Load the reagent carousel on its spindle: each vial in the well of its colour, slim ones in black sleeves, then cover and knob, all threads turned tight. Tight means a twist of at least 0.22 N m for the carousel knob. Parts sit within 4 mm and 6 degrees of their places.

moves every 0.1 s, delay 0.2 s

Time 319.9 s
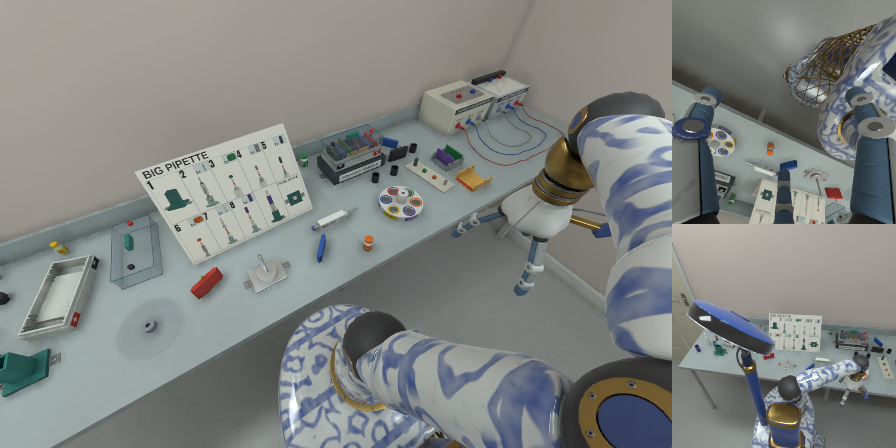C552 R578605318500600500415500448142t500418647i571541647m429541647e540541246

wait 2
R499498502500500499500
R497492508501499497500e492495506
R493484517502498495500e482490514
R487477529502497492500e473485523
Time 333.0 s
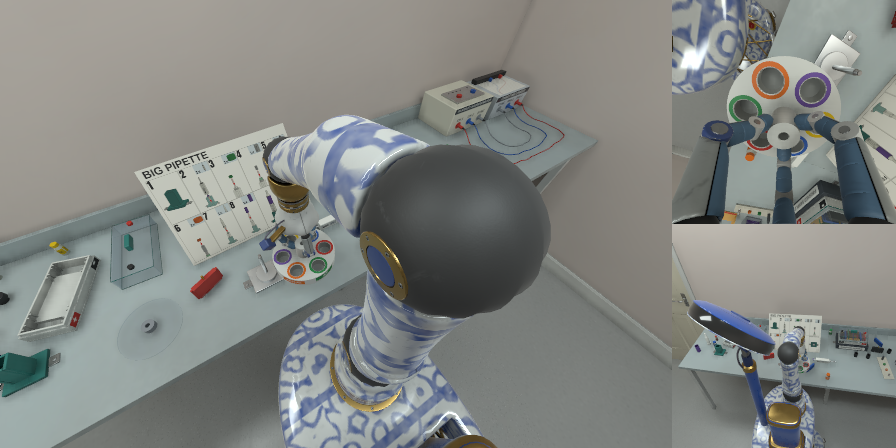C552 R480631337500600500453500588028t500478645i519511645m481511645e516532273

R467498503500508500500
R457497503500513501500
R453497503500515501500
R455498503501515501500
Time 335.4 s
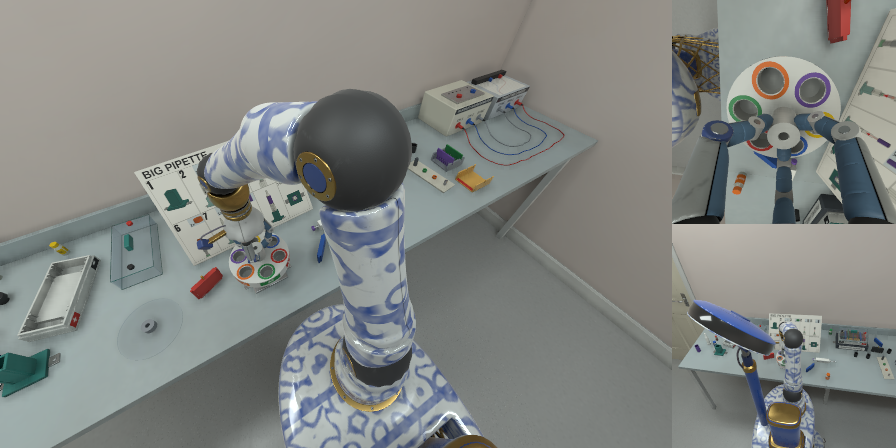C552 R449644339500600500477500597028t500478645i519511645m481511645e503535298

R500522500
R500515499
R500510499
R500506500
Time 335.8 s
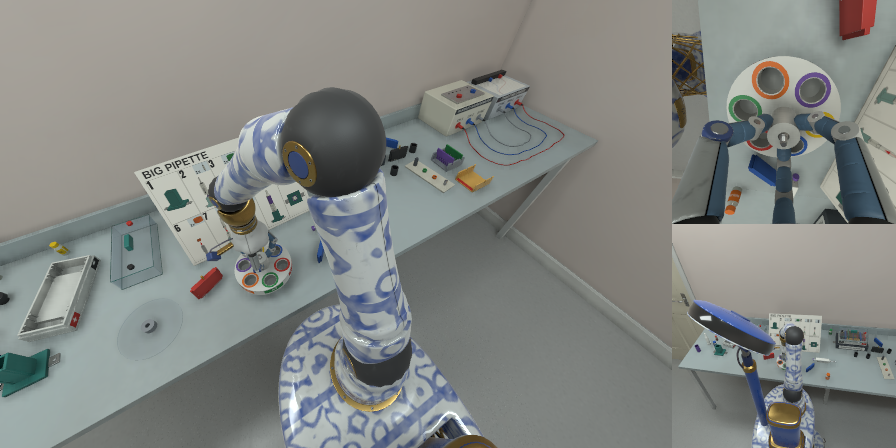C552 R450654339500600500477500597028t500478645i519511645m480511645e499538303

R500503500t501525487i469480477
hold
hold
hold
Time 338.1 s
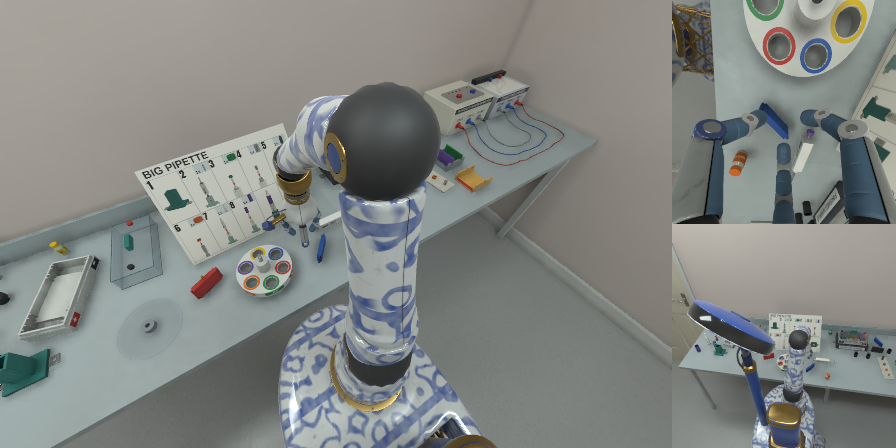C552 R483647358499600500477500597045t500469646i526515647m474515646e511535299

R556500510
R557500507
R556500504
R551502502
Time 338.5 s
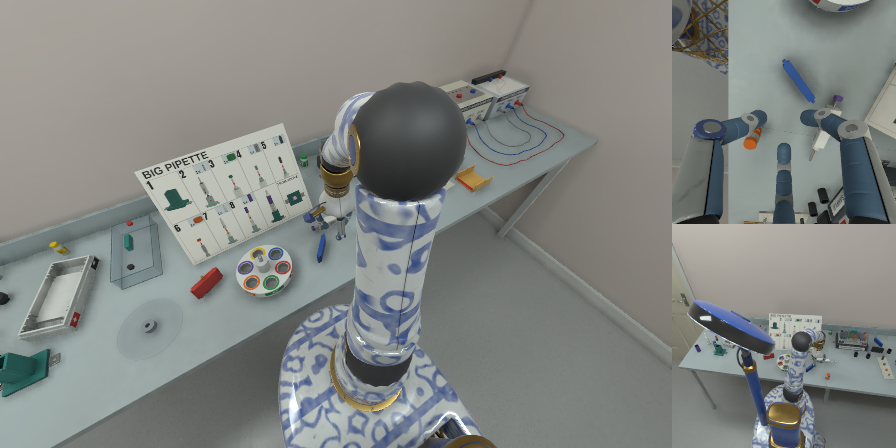C552 R507647362499600500477499597045t500469646i526515647m474515646e516534298

R541505500
R528510500
R516512500
R506510500
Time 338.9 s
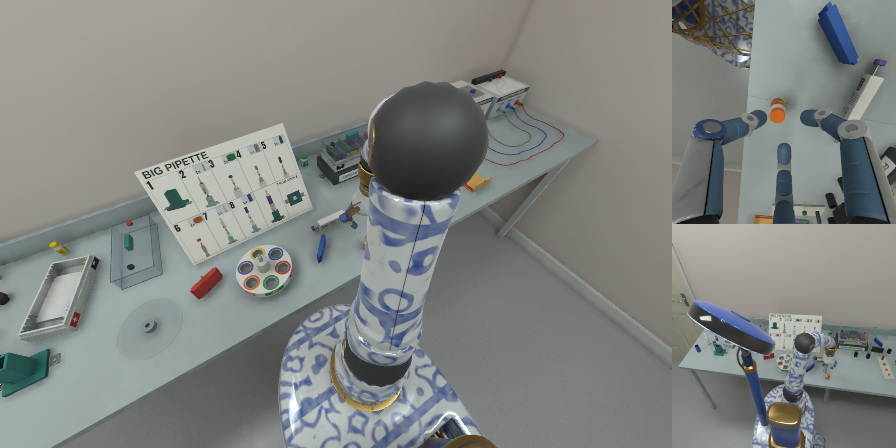C552 R524649363499600501477499597045t500469646i526515647m474515646e520535299

R501506500500500499500
R500503500
hold
R500500500
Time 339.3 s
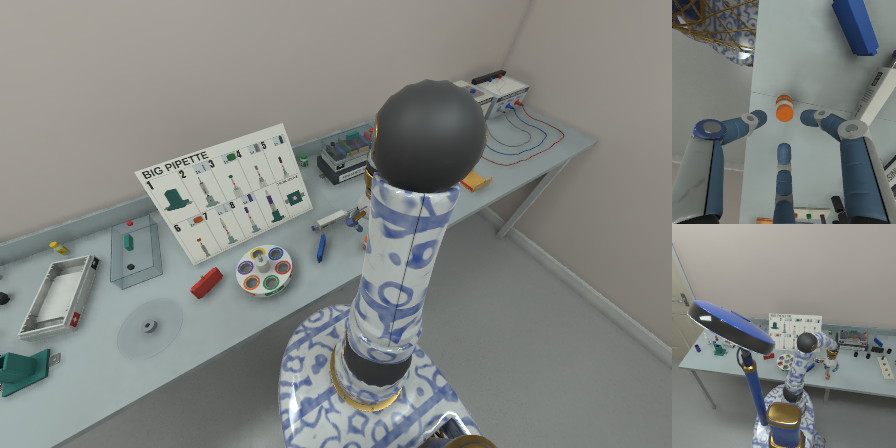C552 R526652363500600500477500597045t500469646i526515647m474515646e520535301

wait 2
R499505500t500505500i495498500m503498500
R499511500
R499517501t500505500i496498500m503498500
R499519501i497498499m503498500
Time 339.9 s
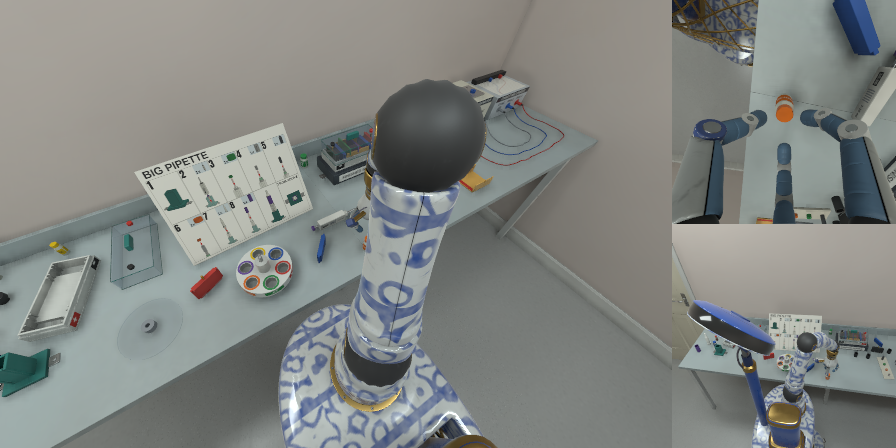C552 R525653363500600500477499597041t500472646i524514647m475515646e520536303

R499516500t500506498i491495496m508495497
R499512500t500503500i498498500m503498500
R500506500t500504501i498499501m506497501
R500503500i499499502m501499502
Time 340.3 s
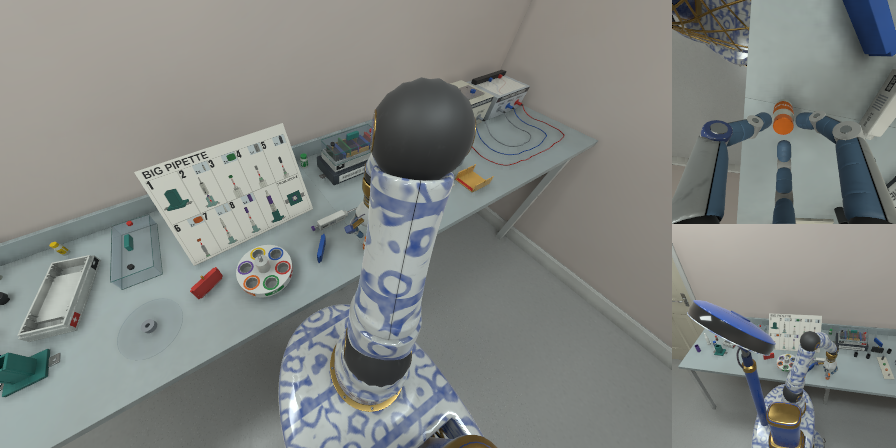C552 R525660363500600500477500597027t500478646i517510645m481511645e521538308

Rt500504500i497498500m503498500
R500501500t500501500i498499500m501499500
Rt500505498i495497498m506496497
Rt500508496i491495495m511494494
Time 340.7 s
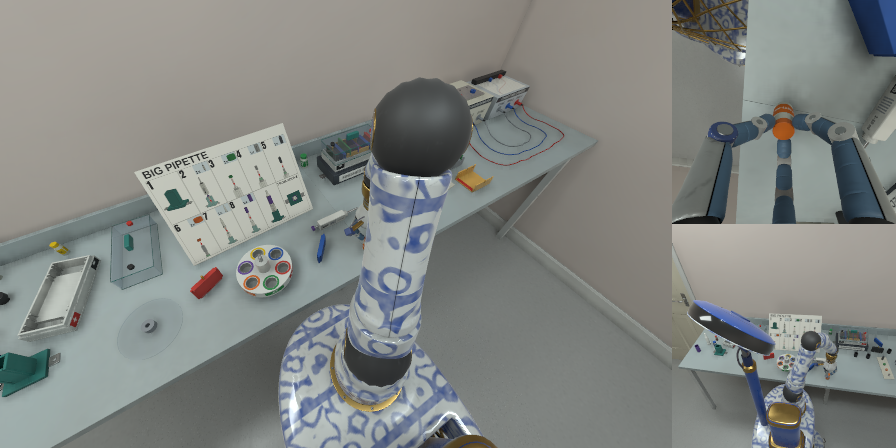C552 R525662363500600500477500597023t500480647i517509647m483510647e521538309

Rt500510495i489494494m513492493
hold
R500498500i489494494
R500490500
R500480499t500510496m513492493
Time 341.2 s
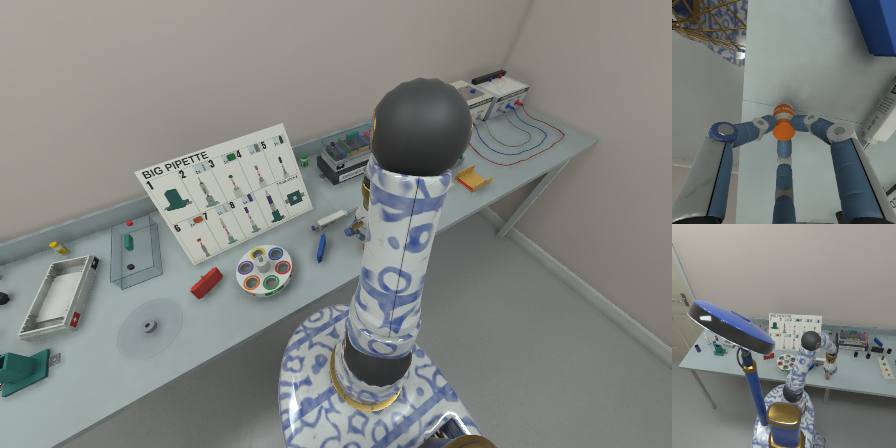C552 R525662363500600500477500597021t500482646i515509646m484510646e521538309

R499466498500498500500i488494494
R497455497500495500500m513491493
R490451491500491500500t500511495i486493493m515490492
R480454484499487500500t500512494i486492492m516490491
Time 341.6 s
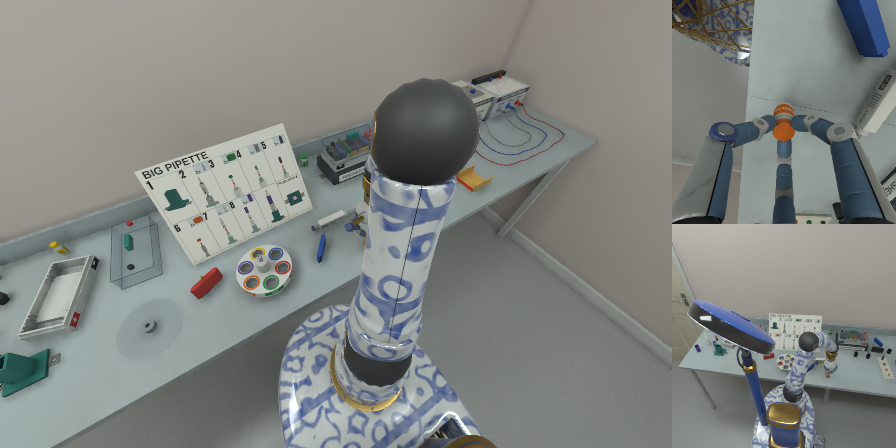C552 R525652362500600501475499597020t500482646i515509646m484510646e519534299

R468469475499484500500
R459485469499483500500
R453496467499483500500
R450499467499484500500
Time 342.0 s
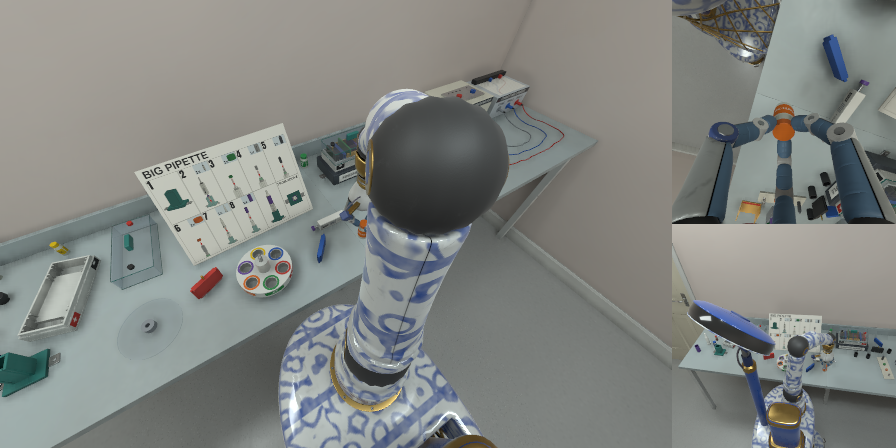C552 R515636355500600501457499590020t500482646i515509646m484510646e516532282

R449501470499484500500
R448501472500483501500
R446500475500483501500
R444500477499483501500
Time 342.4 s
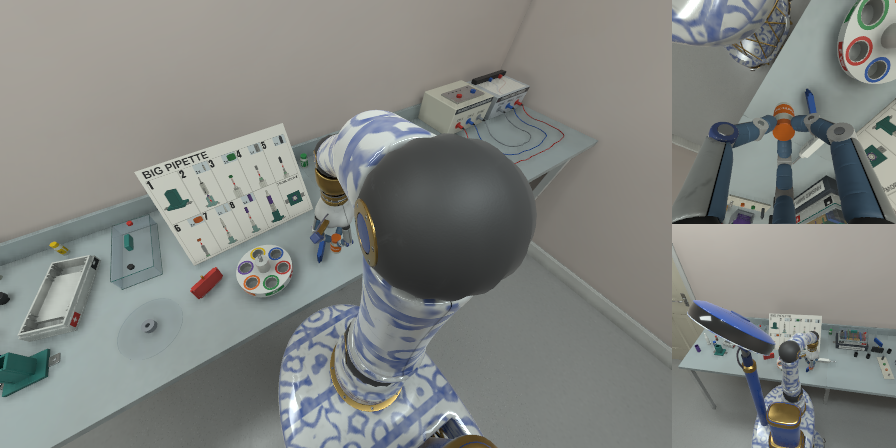C552 R495635342501600501438500578020t500482646i515509646m484510646e515532274

R443501480499484501500
R443501483499484501500
R442500486499483501500
R442501488499484501500
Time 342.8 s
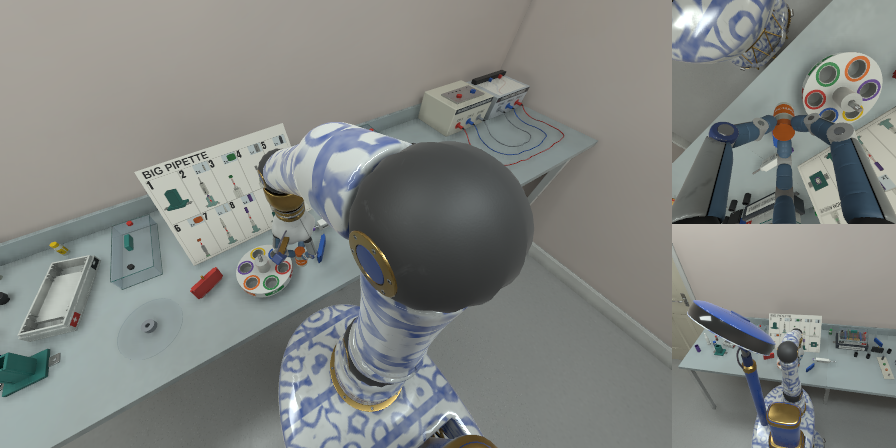C552 R473636333501600501421500561020t500482646i515509646m484510646e513532277

R446505491499486501500
R453509493500488501500
R467515496500493501500e486507530
R481518498500497501500
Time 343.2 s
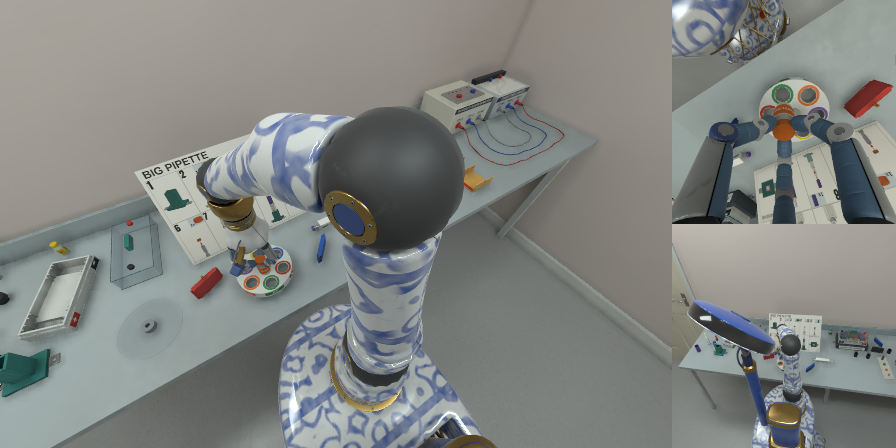C552 R450637329501600500410501543020t500482646i515509646m484510646e506533290

R492515499
R497509499
R499505500
hold
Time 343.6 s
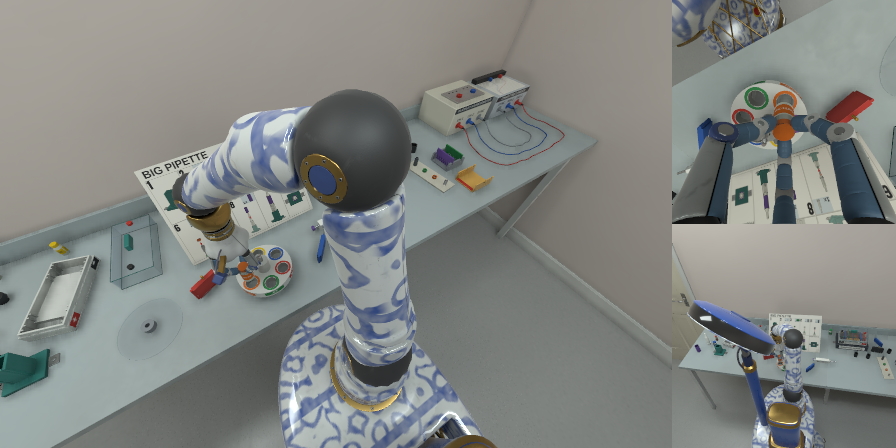C552 R443643328501600500408501539020t500482646i515509646m484510646e503535297

hold
hold
hold
R501506500i486493493
R501513500
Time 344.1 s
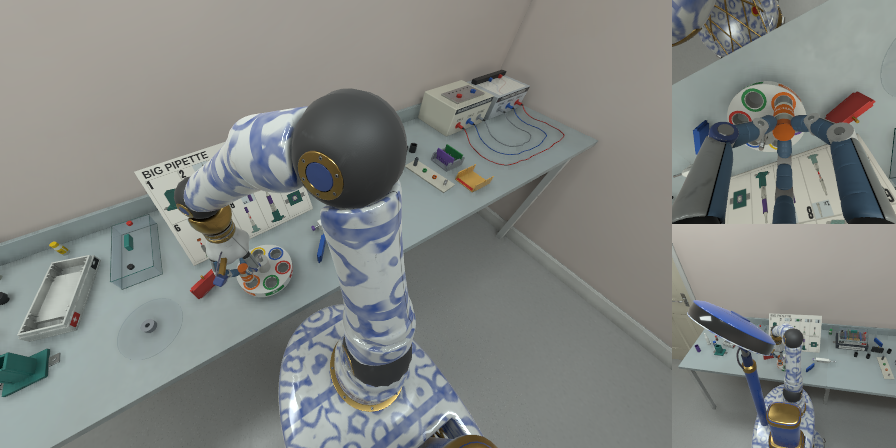C552 R443644328500600500408500539020t500482646i515509646m484510646e503535297

R500516501
R500517501
R500516500
R500515500
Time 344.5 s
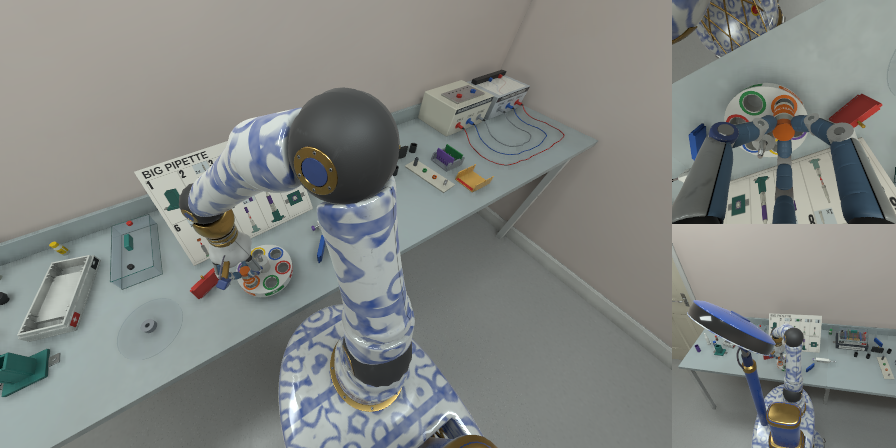C552 R443649328500600500408500539020t500482646i515509646m484510646e501536301

R500513500
R500511500
hold
R500502500
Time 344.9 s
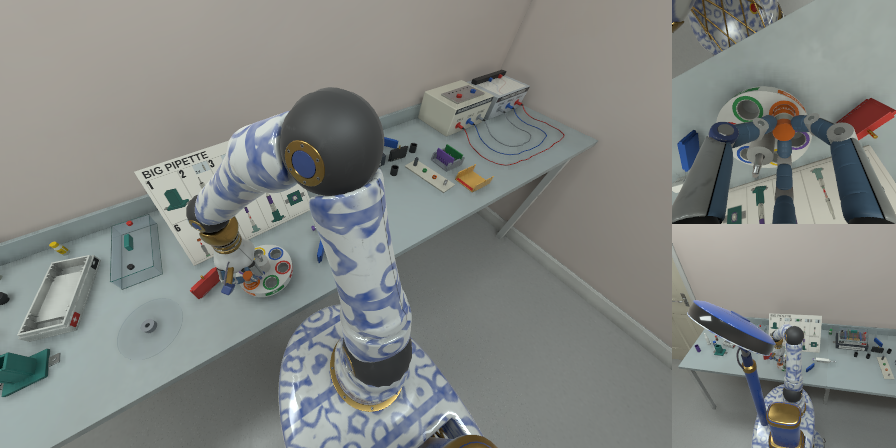C552 R443655328500600500408500539020t500482646i515509646m484510646e499538304

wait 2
Rt500509496i489495495m512492494
R500499500t500503499i496498498m504497498
Rt500499500i501500500m499500500
Rt500499500i501501500m499501500
Rt500498500i501501500m499501500
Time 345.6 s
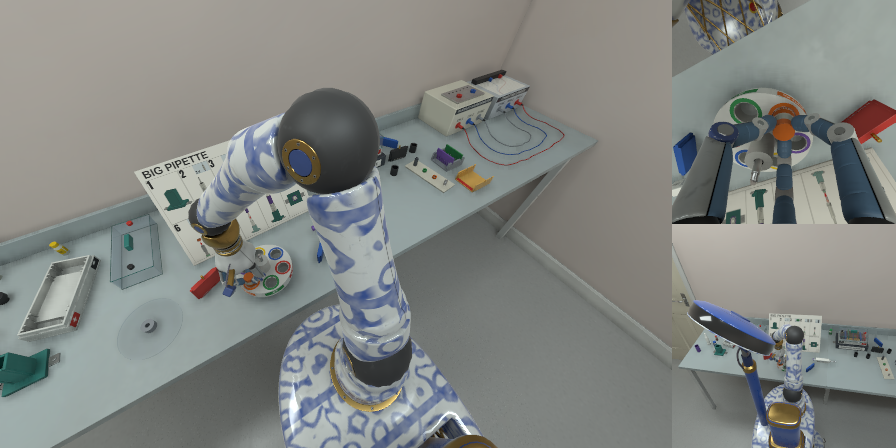C552 R443656328500600500408500539023t500480646i516510646m483511646e499538304

Rt500498500i502501500m498501500
Rt500495500i505503500m496502500
R500497500m496502500e500496499
R500490500t500496500i504502500m496501500e500489499
R500482500m498501500e501482500
R501476500e502478498
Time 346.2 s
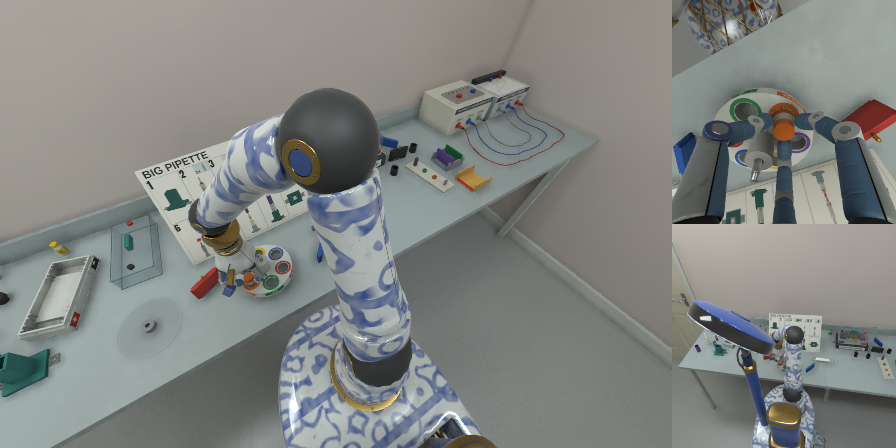C552 R443656328500600500408500539033t500475646i521512646m479513646e499537304

R501474500e503477497
R500475500e502478498
R500478500e501479500
R500480500e500479500
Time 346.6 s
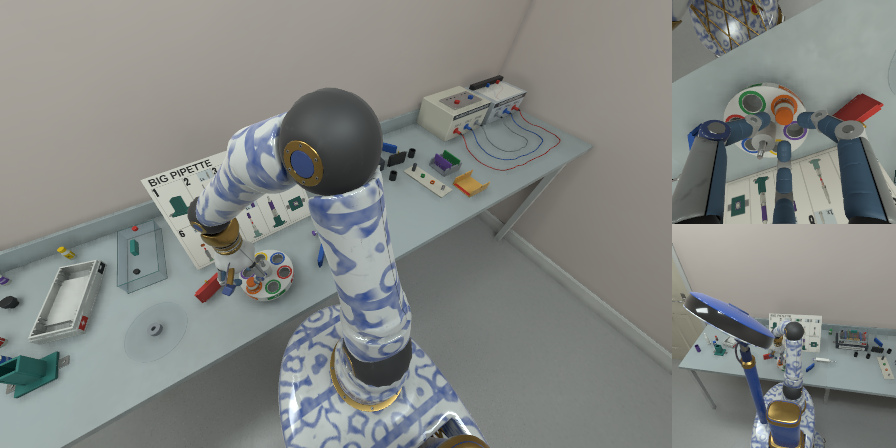C552 R443654328500600500408500539036t500474646i522513646m478513646e500536303

R500480500e500479500
R500481500e500479501
R500480500e500479501
R500482500e499479502
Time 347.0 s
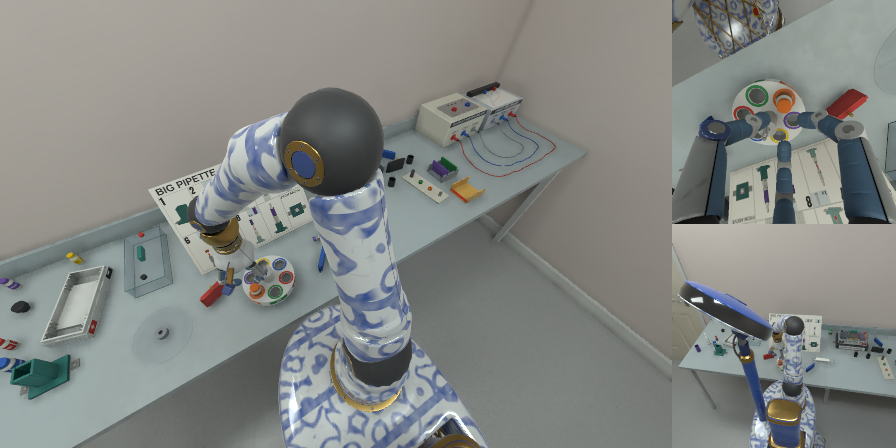C552 R443654328500600500408500539036t500474646i522513646m478513646e499537303

R500488500e498484503
Re498492502
hold
hold
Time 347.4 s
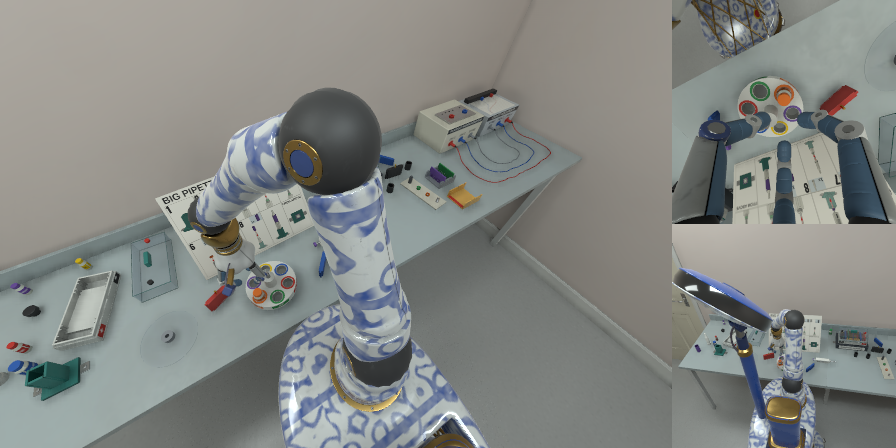C552 R443656328500600500408500539036t500474646i522513646m478513646e499538304

hold
hold
B501498500
B505491500
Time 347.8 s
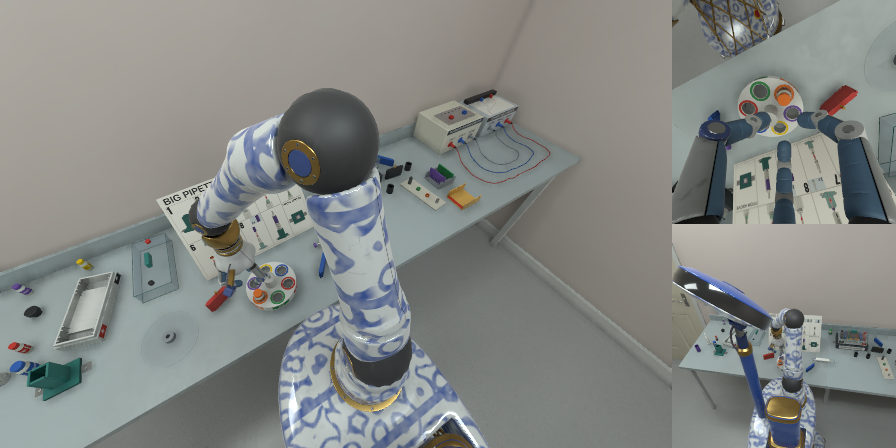C552 R443656328500600500408500539036t500474646i522513646m478513646e499538304

B511481500
B518470501
B524461501
B528453501
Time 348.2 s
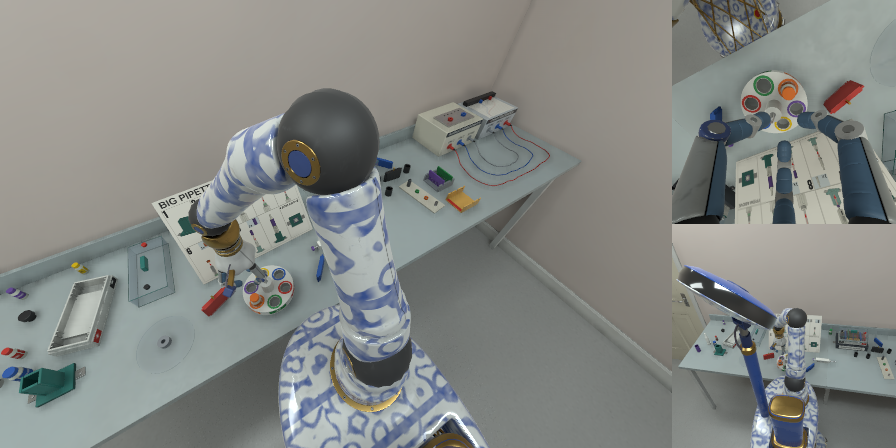C552 R443656328500600501408500539036t500474646i522513646m478513646e499538304

B531447500
B534443501
B535441501
B534442501
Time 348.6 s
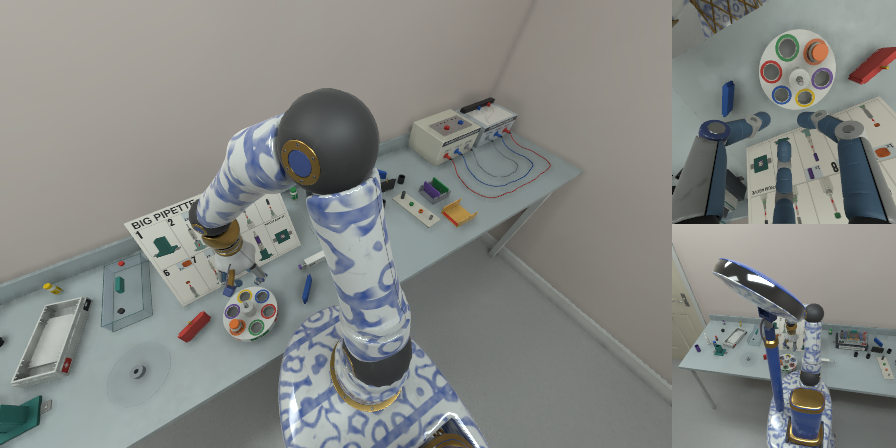C552 R443656328500600500408500539036t500474646i522513646m478513646e498538304

B532445500
B529451501
B525458501
B520467501
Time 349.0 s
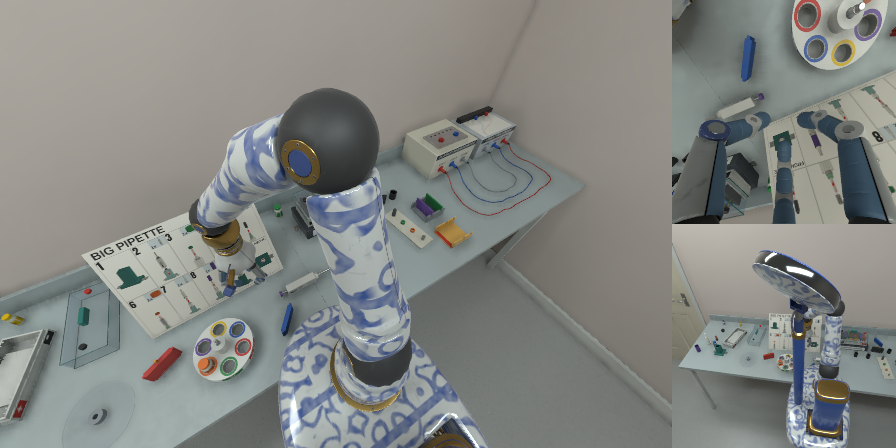C552 R443656328500600500408500539036t500474646i522513646m478513646e498538304

B514476500
R499500499501500500500 B507487500
hold
hold
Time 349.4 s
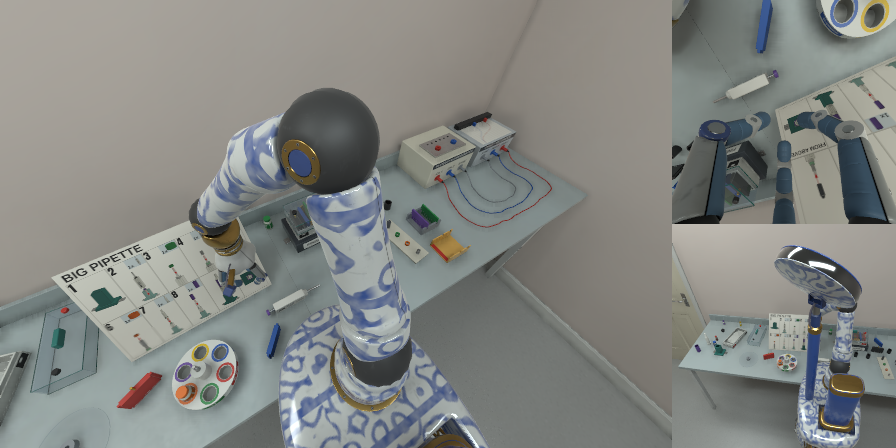C552 R443656328500600500408500539036t500474646i522513646m478513646e498538303

hold
hold
hold
hold
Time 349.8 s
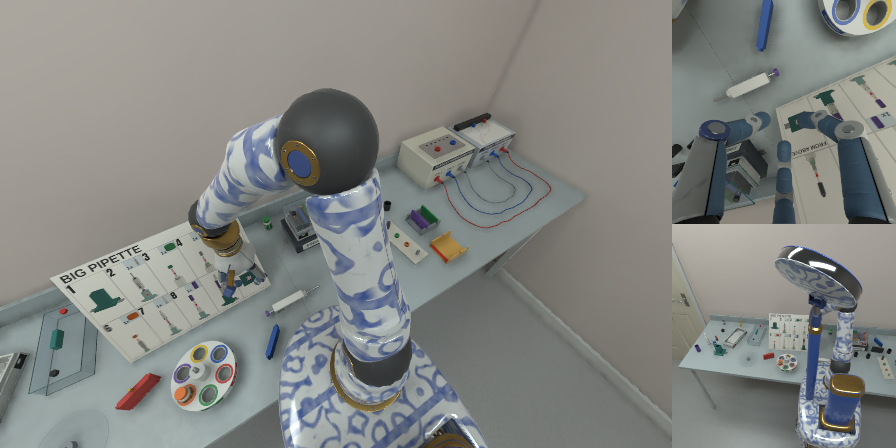C552 R443656328500600501408500539036t500474646i522513646m478513646e498538304

R507501506
R515504512t500497500i503502500m497501500
R525506521500501500500t500493500i506503500m494503500
R532508529500504500500
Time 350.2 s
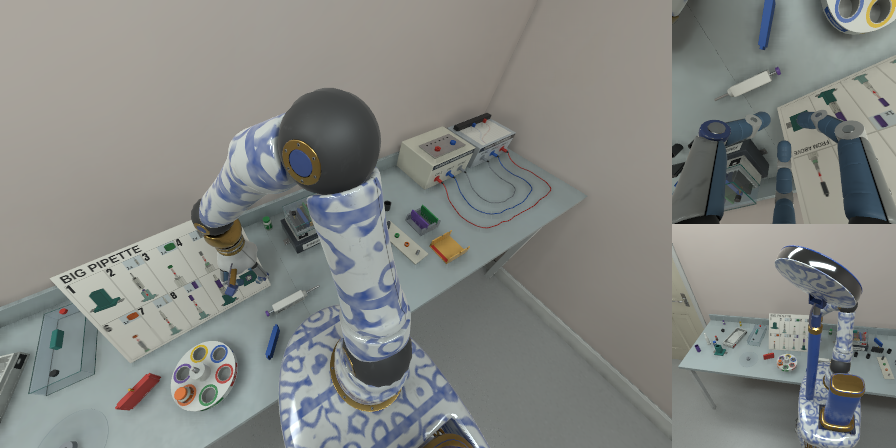C552 R446657330500600501408500539038t500473646i523513646m477514646e500538304

R539510534500508500500
R542511535500512500500t500499500
R543510536500514500500
R543510537500515500500
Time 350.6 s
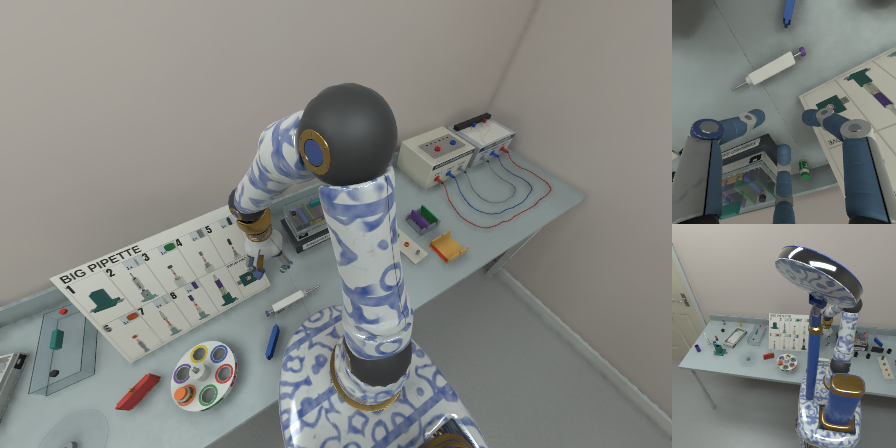C552 R461661343500600500412499548049t500467646i528516646m472516646e504538308

R543510537500515499500
R543511536501515499500
R543511536501515499500
R543512536500514500500
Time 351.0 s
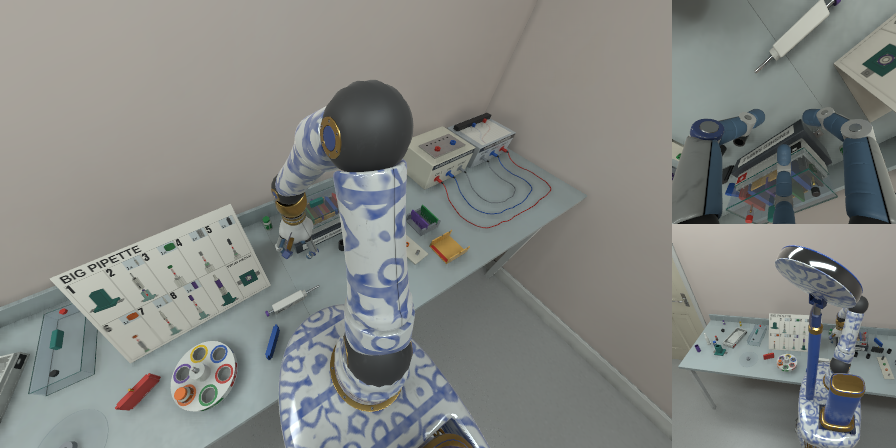C552 R479665358500600500425500566050t500467646i528516646m472516646e510541315

R543514536500514500500
R541516535501514500500
R536520531501513499500
R530523525501511499500
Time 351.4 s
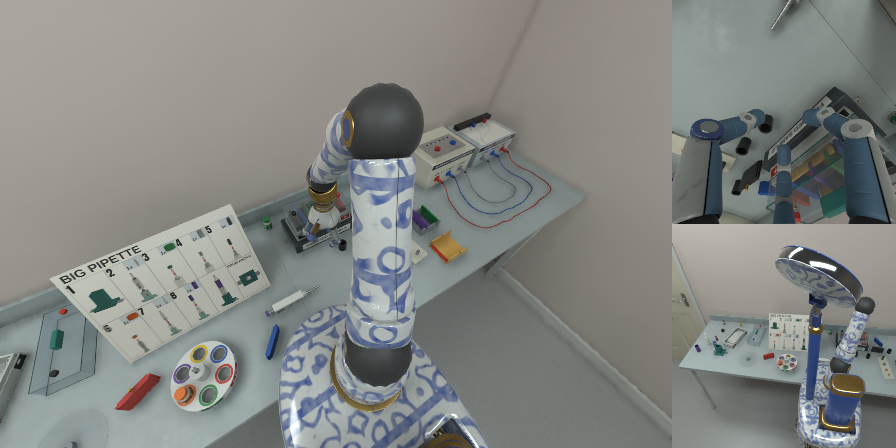C552 R496671373499600500440500580050t500467646i528516646m472516646e516546324

R520524517
R510521509
R504515503500500500500
R501509501
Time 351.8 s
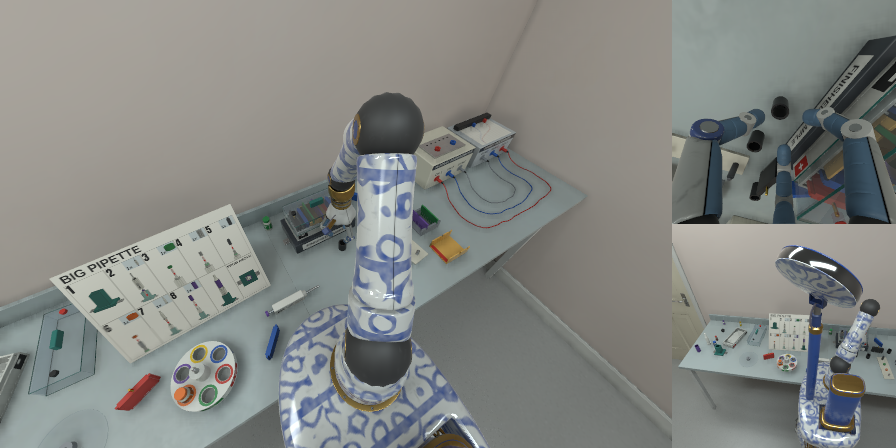C552 R505680381500600500448500585050t500467646i528516646m472516646e518553333

R500504500
R499502500
R499501499
hold
